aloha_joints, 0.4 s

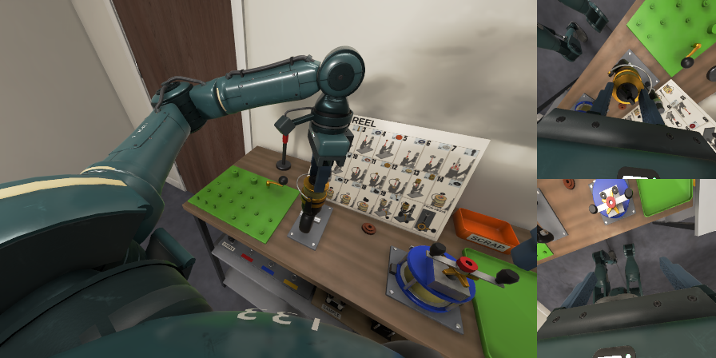R joints 131 45 -95 119 -53 97 -105, 317 -154 317, 0 0 -100, 0 -100 0, 110. L joints 96 41 -77 109 100 -104 -164, 415 155 221, 0 0 -100, 80 59 0, 45. Torso joints 336. Base. Head 37 40. Camera 97 51 485, 61 46 -64, 60 -80 0
[1.671, 0.722, -1.347, 1.902, 1.741, -1.819, -2.866, 0.41, 2.289, 0.793, -1.652, 2.080, -0.918, 1.701, -1.831, 1.00, 0.336, 0.000, 0.000, 0.000, 0.646, 0.699]

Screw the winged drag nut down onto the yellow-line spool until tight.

[1.717, 0.725, -1.399, 1.897, 1.767, -1.788, -2.164, 0.41, 2.292, 0.792, -1.650, 2.076, -0.915, 1.704, -1.833, 1.00, 0.334, 0.000, 0.000, 0.000, 0.643, 0.700]
